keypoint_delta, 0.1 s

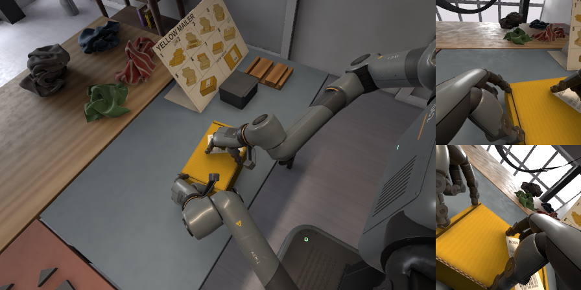R -52 708 429, -13 99 6, -88 -14 45, 66, tips 16 -12 122, 28 97 126, 6 44 75, -13 40 67. L -130 707 330, 27 80 54, 93 -7 -36, 47, tips 17 -4 124, 27 -90 125, 6 -43 75, -13 -41 67. Base. Camera 794, -8 83 55, 100 10 0

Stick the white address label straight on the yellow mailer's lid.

R497500503481497510514500493t502519505i501504498m500500500r500500500 L500511501494502500502500497t491498499i500499499m500500500r500500501 B500500500
